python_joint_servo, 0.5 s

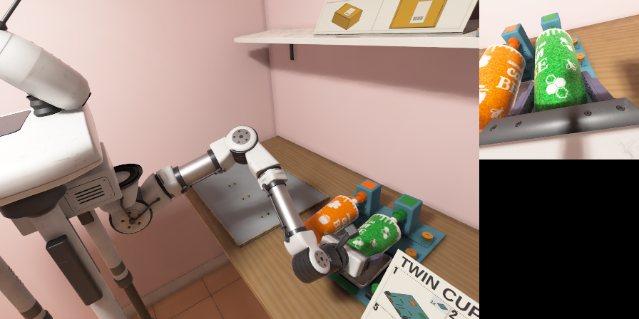R joints 4 107 117 106 -42 -92 55, 749 -351 895, 90 9 -43, 10 -99 0, 81. Torso joints 598. Base. Camera 271 -697 1508, 37 80 -48, 86 -49 -15
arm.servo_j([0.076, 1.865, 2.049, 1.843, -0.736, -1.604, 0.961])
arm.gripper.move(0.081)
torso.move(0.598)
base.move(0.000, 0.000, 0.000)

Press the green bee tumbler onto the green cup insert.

arm.servo_j([0.076, 1.865, 2.049, 1.843, -0.734, -1.607, 0.961])
arm.gripper.move(0.100)
